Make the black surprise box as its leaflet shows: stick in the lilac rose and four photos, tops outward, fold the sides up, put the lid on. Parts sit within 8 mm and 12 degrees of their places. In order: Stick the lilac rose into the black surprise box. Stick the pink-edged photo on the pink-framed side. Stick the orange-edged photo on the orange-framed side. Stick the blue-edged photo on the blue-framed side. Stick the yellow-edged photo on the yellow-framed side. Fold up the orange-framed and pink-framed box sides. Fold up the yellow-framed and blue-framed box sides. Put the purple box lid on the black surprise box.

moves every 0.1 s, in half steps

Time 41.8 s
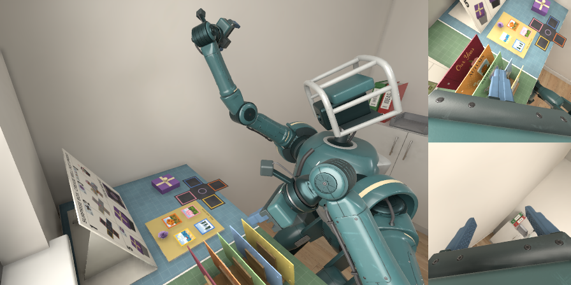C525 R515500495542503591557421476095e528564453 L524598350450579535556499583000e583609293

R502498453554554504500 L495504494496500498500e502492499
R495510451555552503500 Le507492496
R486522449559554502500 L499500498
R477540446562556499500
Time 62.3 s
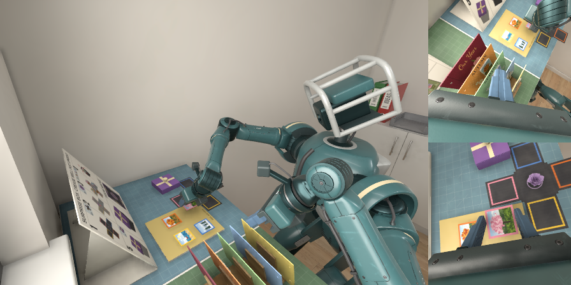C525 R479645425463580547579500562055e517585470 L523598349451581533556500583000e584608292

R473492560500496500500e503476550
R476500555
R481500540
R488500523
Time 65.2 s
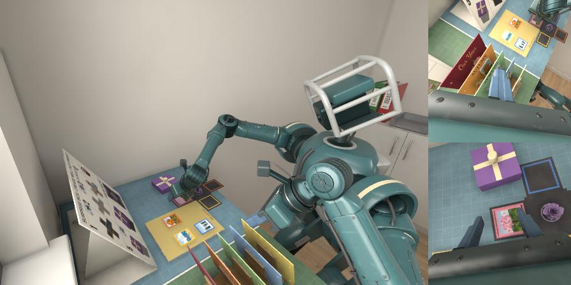C525 R465652438461580547577500564064e516588478 L523598349451581533556500583000e584608292

R479508481
R489512491
R496514498500500500500
R500512500
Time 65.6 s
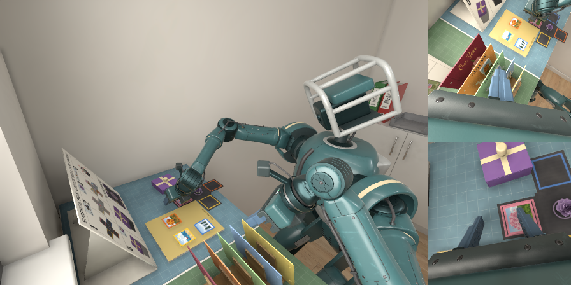C525 R463654435462580547577500564064e516590475 L523598349451581533556500583000e584608292

R500508500
hold
hold
R500494500499500498512
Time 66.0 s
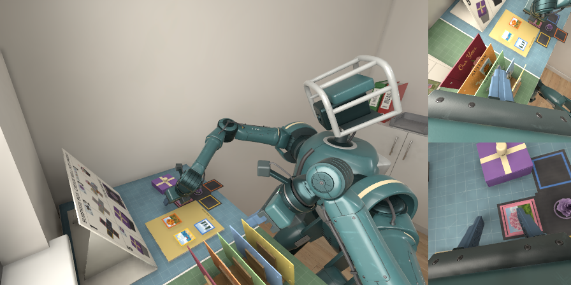C525 R463655436461579547577500564064e516590474 L523598349451581533556500583000e584608292

R502482496
R503466482498502501500
R506462461
R505470432500502500500
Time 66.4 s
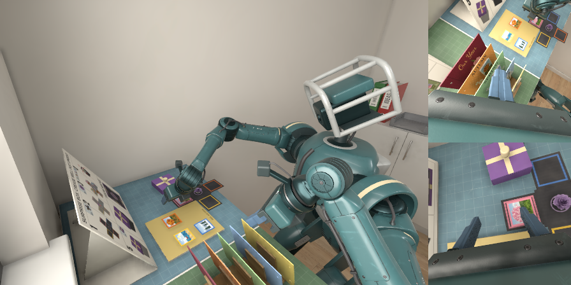C525 R463648430462580547578500563076e516588471 L523598349451581533556500583000e584608292

R508480411500504500500
R511488402
R510492407500504500500
R509496427
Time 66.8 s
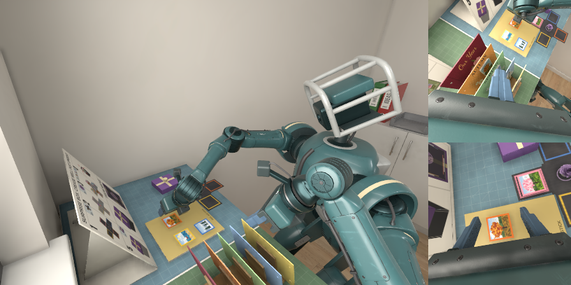C525 R465646410464580548580500560076e520590451 L523598349451581533556500583000e584608292

R505498454
R502498480
R500498494
hold
R500500500
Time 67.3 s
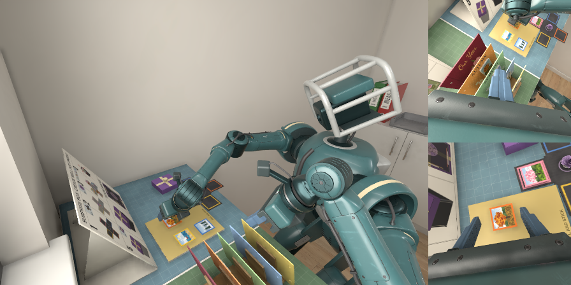C525 R466645406464580548580500561076e523592444 L523598349451581533556500583000e584608292

R498502501
R497514505
R496526511
R495534515
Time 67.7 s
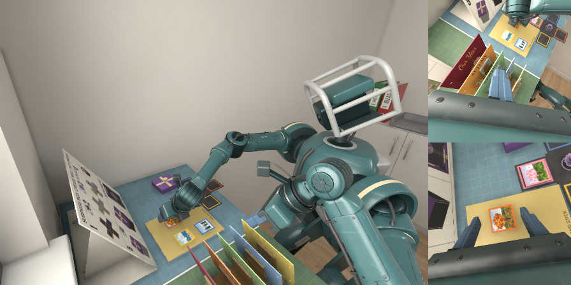C525 R465648407464580548580500561076e522593445 L523598349451581533556500583000e584608292

R493536514
R497528508
R500514503
R500506500
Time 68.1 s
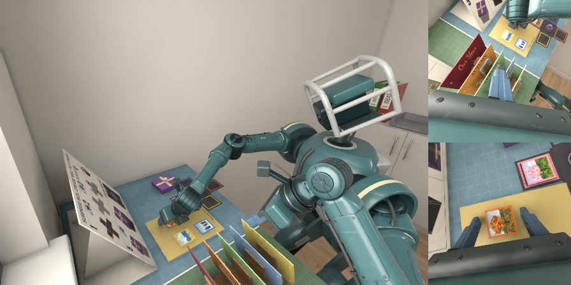C525 R464654409463580548580500561076e521596447 L523598349451581533556500583000e584608292

hold
hold
hold
R500500500499500498475
hold
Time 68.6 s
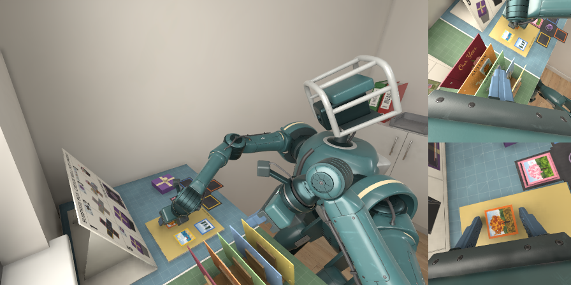C525 R464654409464580548580500561068e521596446 L523598349451581533556500583000e584608292

hold
hold
hold
hold
R500494500
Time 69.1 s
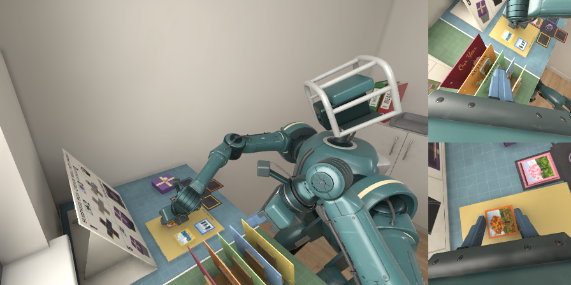C525 R464654409464580547580500560055e521596447 L523598349451581533556500583000e584608292

R500482500
R501468502500496500500
R502456506500492500500
R505456515500480500500
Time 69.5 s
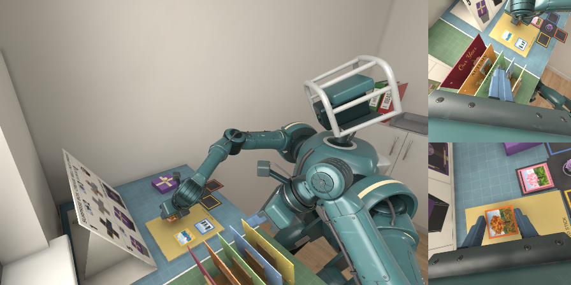C525 R465648409463580546578500563055e520592449 L523598349451581533556500583000e584608292

R507470523500464500500
R509484532501450502500
R513494536500440500500e489460607
R517500538502436499500
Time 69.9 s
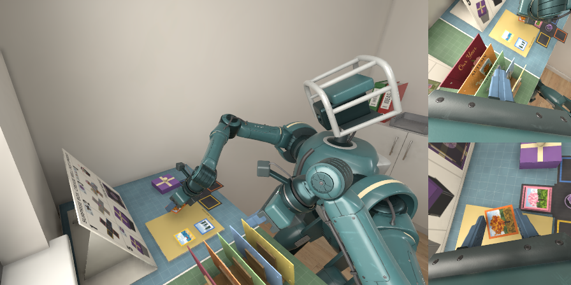C525 R467643416447580528547501589055e517583468 L523598349451581533556500583000e584608292

R520502538502436499500
R520504538502436499500
R521502537502436499500
R521500537500436500500
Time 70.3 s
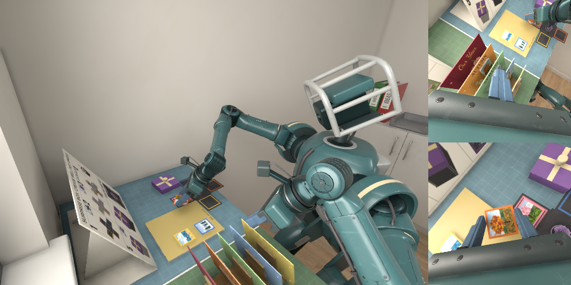C525 R472644424440580500500500600055e519580492 L523598349451581533556500583000e584608292

R521502537500436500500
R522502539502436499500e539508601 L500500500499500498500
R524502537502436499500e546508597
R525502539502436499500e549514592
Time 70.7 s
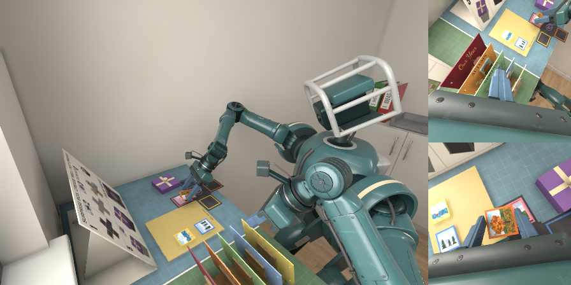C525 R477644432447580473455500589055e527582514 L523598349451581533556500583000e583608292

R527502540500434500500e553518584
R528500539500434500500
R529502541502434499500
R529502541502434499500
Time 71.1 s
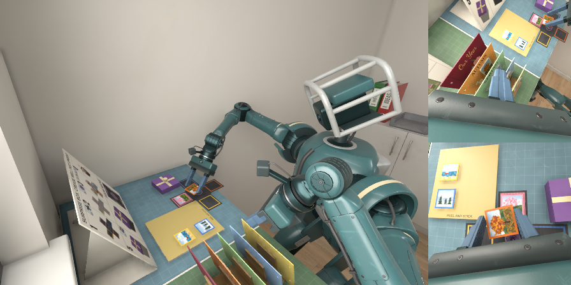C525 R483644441465580451419500558055e538586530 L523598349451581533556500583000e583608292

R531502542502434499500
R531502542500434500500
R532502544500434500500
R533502545500434500500
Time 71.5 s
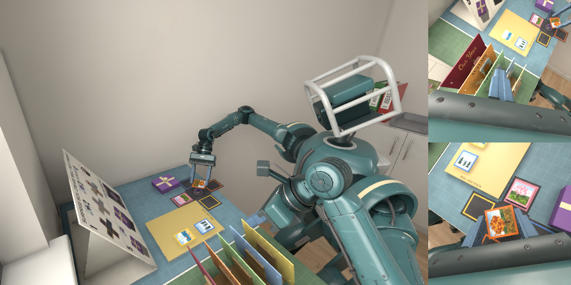C525 R490644450492580441401500514055e545593537 L523598349451581533556500583000e583608292

R533500545501432502500
R532500547501432502500
R533502548502434499500e492500494
R532502547502436499500
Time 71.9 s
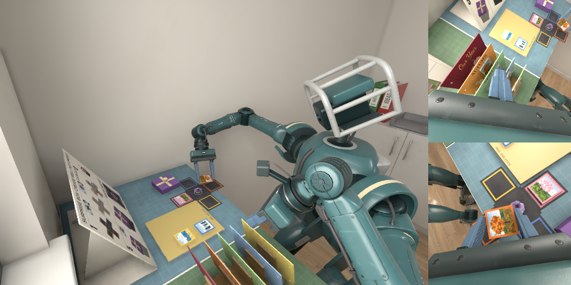C525 R496644459517580442404500472055e545595538 L523598349451581533556500583000e583608292

R529500546501438502500
R524502540501448502500
R516502528502464499500
R509502516502480499500
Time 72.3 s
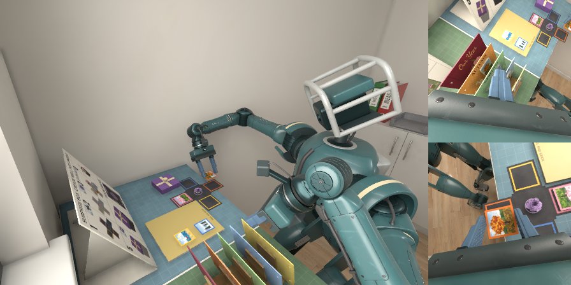C525 R501644468537580453422500438055e543595536 L523598349451581533556500583000e583608293

hold
R501500502500498500500
hold
hold
R503510495
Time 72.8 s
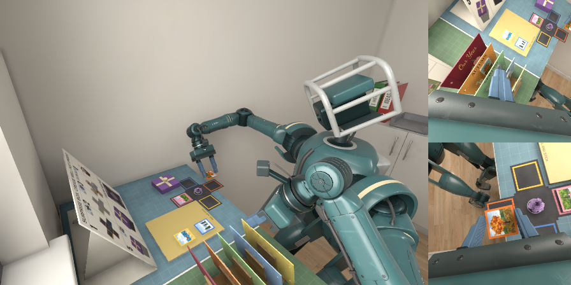C525 R501644469538580454423500436055e542595536 L523598349451581533556500583000e583608293

R508520488
R514532480
R517538477500502500500
R514536483
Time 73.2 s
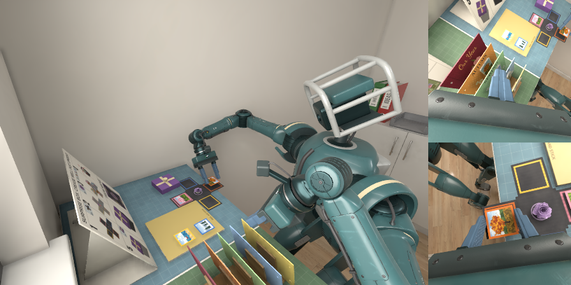C525 R504652464538580454422500437055e542597536 L523598349451581533556500583000e583608293

R508526488
R505518493
R502510499
R500504500
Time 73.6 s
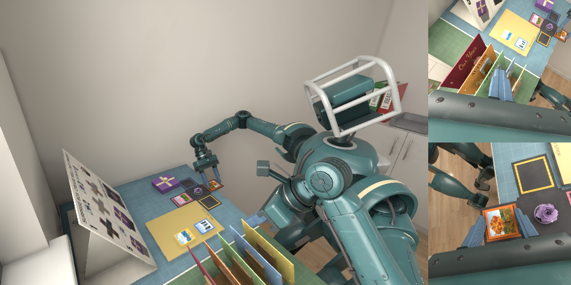C525 R505655463538580453422500437055e542599535 L523598349451581533556500583000e583608293

hold
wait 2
R500500500500500500510
R500500500500500500509
hold
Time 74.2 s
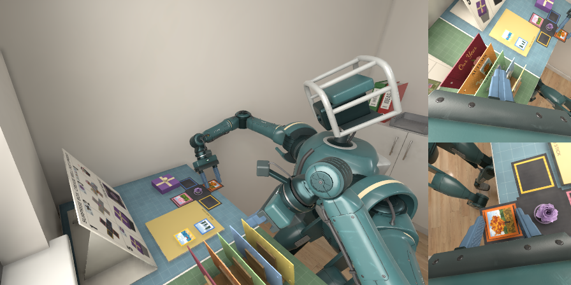C525 R505655463538580453422500437064e542599535 L523598349451581533556500583000e583608293

hold
R500498500
R500492500
R500488500
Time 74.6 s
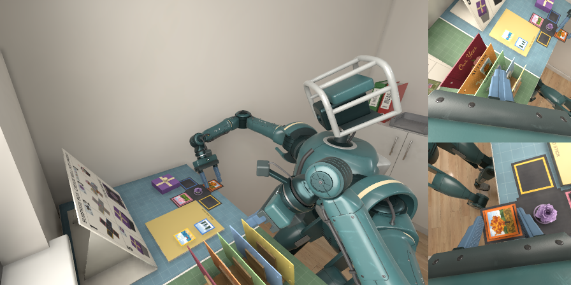C525 R505654463538580453422500437064e542599535 L523598349451581533556500583000e583608293

R500484500e500490500
R507486505e507488505
R519492516
R527500522
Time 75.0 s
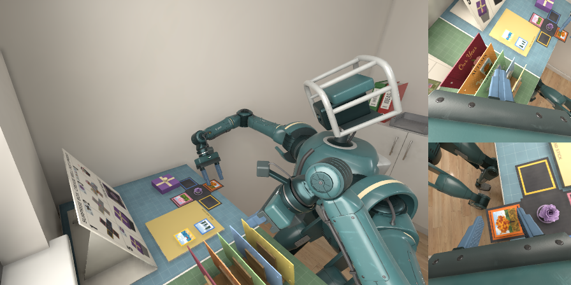C525 R508652465538580453422500437064e544597537 L523598349451581533556500583000e584608292

R524504522
R516510513
R508514506
R501514502
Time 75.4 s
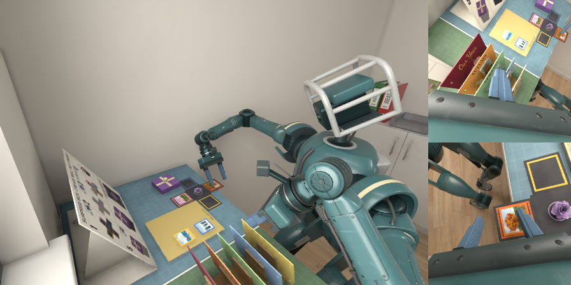C525 R511653468538580453422500437064e547598540 L523598349451581533556500583000e584608292

R500510500
R500508500
hold
R500506500
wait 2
R500496500502500499512
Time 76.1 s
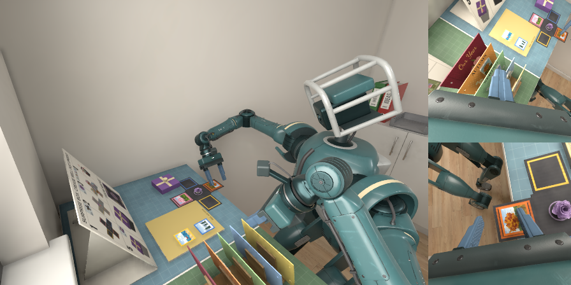C525 R511654468538580453422499437064e547598540 L523598349451581533556500583000e584608292

R500486497
R496472483
R494466465
R488474442
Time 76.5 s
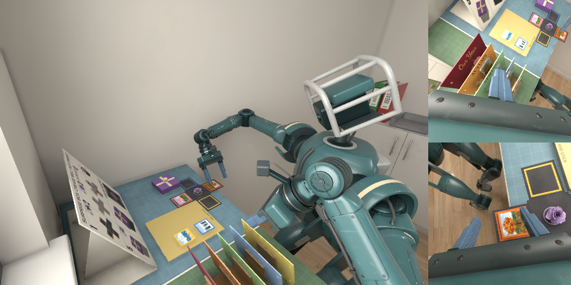C525 R510650464538580453422500437076e545597538 L523598349451581533556500583000e584608292

R482484421500502500500
R480492406e443488446
R479494402e444486440
R479496402e444486432
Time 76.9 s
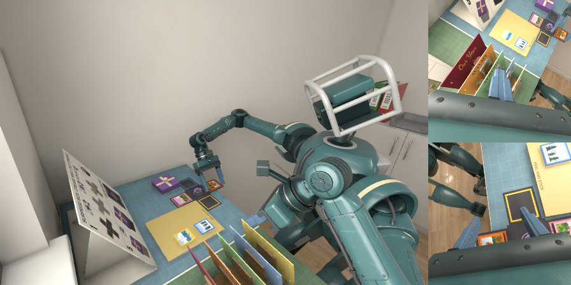C525 R506647446538580453422501438076e534595527 L523598349451581533556500583000e584608292

R479496402500502500500
R479496402
R480494399498502501500
R481496401498502501500
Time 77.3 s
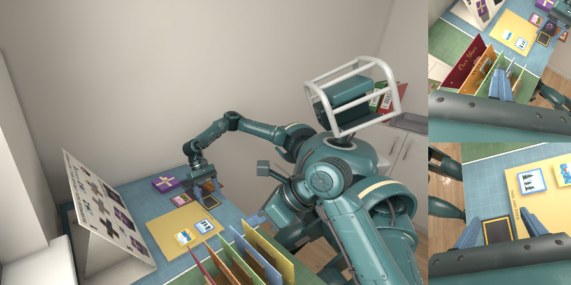C525 R501646425538580453421501438076e523593511 L523598349451581533556500583000e583608293

R479498402
R482496408500502500500e472496418
R484496416500502500500e479494423
R486498438
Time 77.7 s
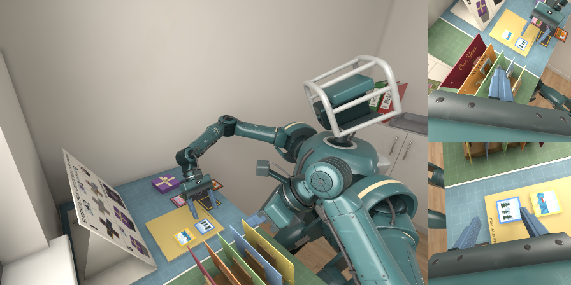C525 R497645405537580453421501439076e517593493 L523598349451581533556500583000e583608293

R490500461
R496500483498502501500
hold
hold
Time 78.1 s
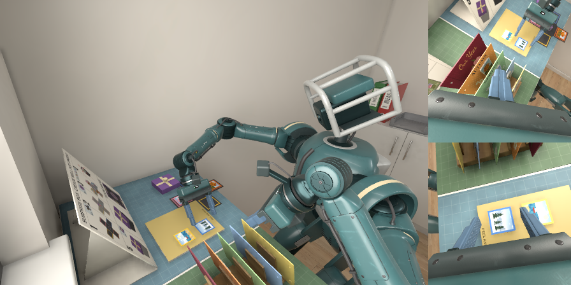C525 R496645400537580452420501440076e516593489 L523598349451581533556500583000e584608292

hold
R502512499
R505526496
R507534496
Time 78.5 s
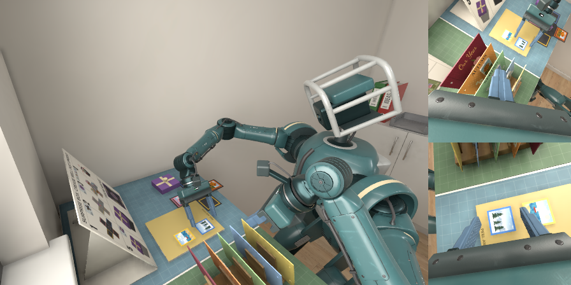C525 R497648399536580452420500440076e516595489 L523598349451581533556500583000e584608292

R506532498
R503524497
R500514500
R500504500
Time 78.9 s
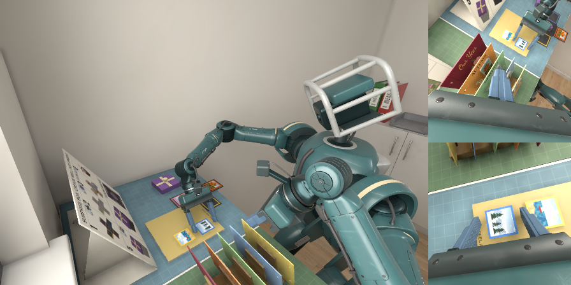C525 R497653399536580452420500440076e516597488 L523598349451581533556500583000e584608292

hold
hold
R500500500500500500476
hold
hold
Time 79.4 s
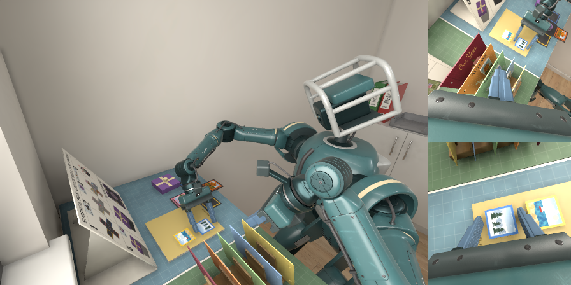C525 R497653399536580452420500440062e516597488 L523598349451581533556500583000e584608292

hold
hold
hold
R500494500
R500482500
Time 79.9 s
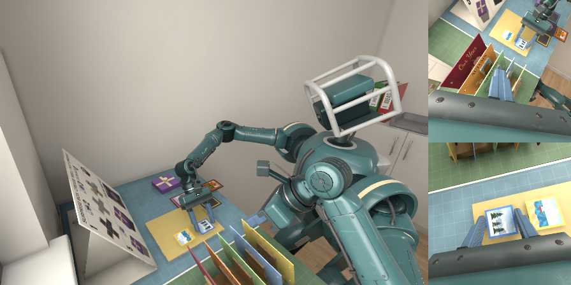C525 R497653399536580452420500440055e516597488 L523598349451581533556500583000e584608292

R500468506500502500500
R496456517500508500500
R489458536500524500500
R481472561500540500500e525470581
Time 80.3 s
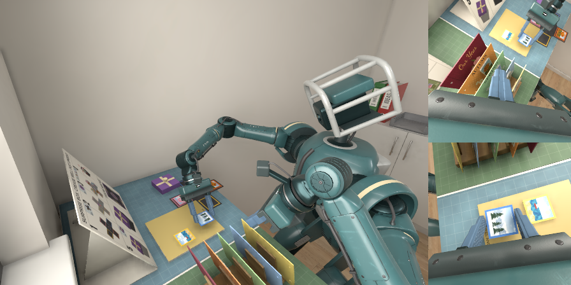C525 R496645403532580450415500447055e517593494 L523598349451581533556500583000e584608292

R475488582500552500500e537474602
R471496596497560500500e548480609
R469500600499564498500
R469502603500566500500
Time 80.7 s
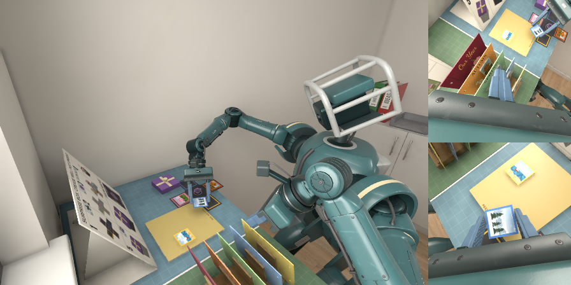C525 R491644422508580440401500487055e527588516 L523598349451581533556500583000e584608292

R469502605501566502500
R469502608500564500500
R469500608500564500500
R469502608500566500500e566492556
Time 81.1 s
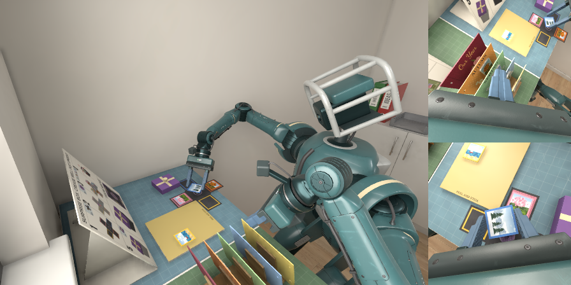C525 R484644444479580443406500534055e541587533 L523598349451581533556500583000e584608292

R472502606500564500500e561508550
R474500601502562499500e553526544
R477502588502552499500e544520533
R484500561500536500500
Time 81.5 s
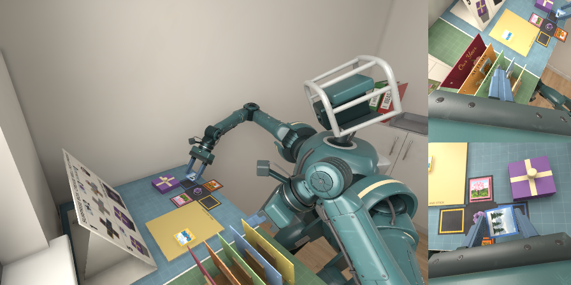C525 R479644466457580458429500571055e553590543 L523598349451581533556500583000e583608292

R490500535500522500500
hold
hold
R500500500
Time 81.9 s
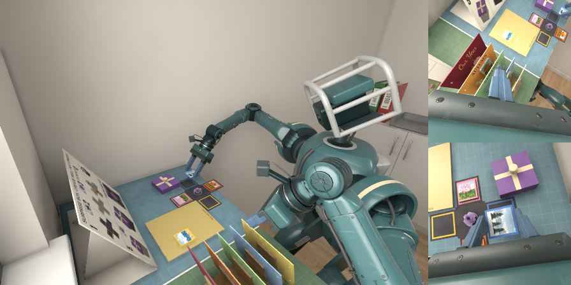C525 R477644470453580462437500577055e555591544 L523598349451581533556500583000e583608293

hold
R499504498
R492514494
R485526489
R479536484
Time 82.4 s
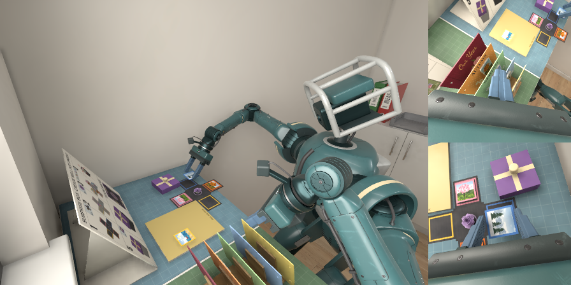C525 R476647469453580462437500577055e553590543 L523598349451581533556500583000e583608293

R479538484
R485534489
R492524494
R497514497
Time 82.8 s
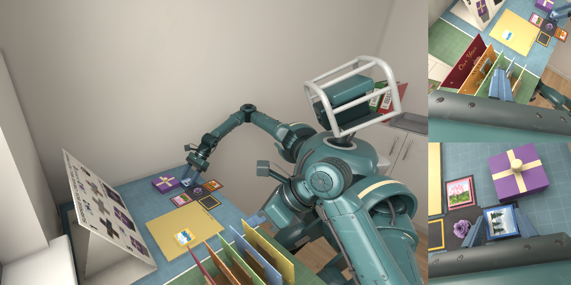C525 R472654466453580462437500577055e548591540 L523598349451581533556500583000e583608293

hold
R500502500
hold
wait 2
R500500500500502500510
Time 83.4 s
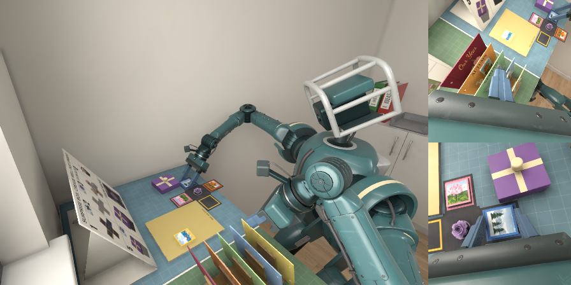C525 R472655466453580462437500577055e548591539 L523598349451581533556500583000e583608293

R500500500500502500509
R500500500500500500500
hold
R500498500
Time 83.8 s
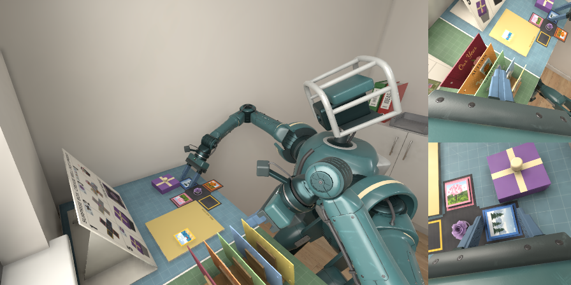C525 R472655466453580462437500578064e548591539 L523598349451581533556500583000e583608293

R500492500
R500486500
R500484500
R492488509
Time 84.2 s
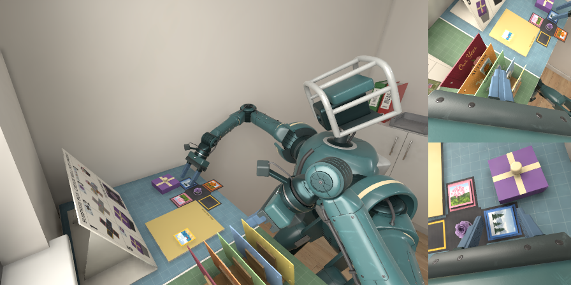C525 R472652466453580462437500578064e548591540 L523598349451581533556500583000e583608293

R480492525
R473498533
R475504532
R483510523
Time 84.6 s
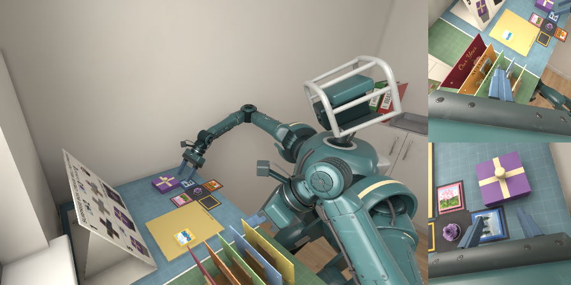C525 R467652473453580462437500578064e549591540 L523598349451581533556500583000e583608293

R492514512
R497512503
R500512500
hold
